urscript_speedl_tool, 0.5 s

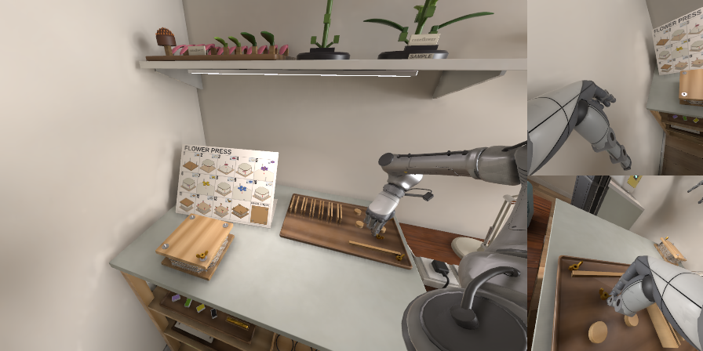R 409 526 487, 0 100 0, -83 0 -55, 0, tips 18 45 133, 18 57 135, 7 48 70, -11 45 61. L -472 178 176, 0 100 0, 45 0 -89, 104, tips 9 10 133, 25 -112 135, 6 -113 135, -11 -113 131. Base. Head -27 30. Camera 558, 0 51 86, 100 0 0

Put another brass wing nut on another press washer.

speedl(in_tool([-0.001, 0.000, -0.056, 0.00, 0.00, 0.00]), a=5) # right
rq_move(255) # right
set_thumb([0.000, 0.000, 0.000]) # right
set_index([0.000, 0.000, 0.000]) # right
set_middle([0.000, 0.002, -0.002]) # right
set_ring([0.000, 0.004, -0.001]) # right
speedl(in_tool([0.000, 0.000, 0.000, 0.00, 0.00, 0.00]), a=5) # left
rq_move(0) # left
set_thumb([0.000, 0.000, 0.000]) # left
set_index([0.000, 0.000, 0.000]) # left
set_middle([0.000, 0.000, 0.000]) # left
set_ring([0.000, 0.000, 0.000]) # left
set_base([0.000, 0.000, 0.000])
set_head([0.00, 0.00])
